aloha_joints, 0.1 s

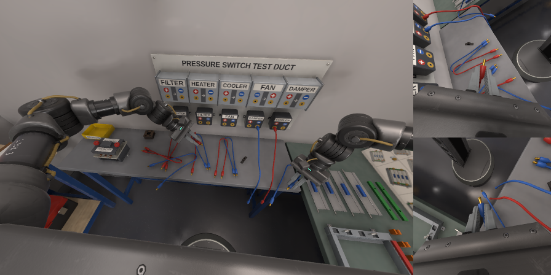R joints 94 56 -113 114 -65 14 17, 393 -324 979, -24 27 -93, 77 64 -1, 12. L joints 81 38 -90 98 -48 17 20, 531 93 1040, -5 -69 -72, -74 51 -44, 12. Torso joints 840. Base. Head 6 49. Camera 128 7 1533, 66 7 -75, 10 -100 0
[1.411, 0.659, -1.573, 1.710, -0.845, 0.291, 0.342, 0.11, 1.643, 0.982, -1.979, 1.995, -1.141, 0.246, 0.300, 0.10, 0.840, 0.000, 0.000, 0.000, 0.099, 0.850]

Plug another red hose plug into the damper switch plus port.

[1.285, 0.780, -1.428, 1.810, -0.669, 0.253, 0.560, 0.00, 1.630, 1.065, -1.909, 1.992, -1.057, 0.244, 0.672, 0.00, 0.840, 0.000, 0.000, 0.000, 0.099, 0.850]
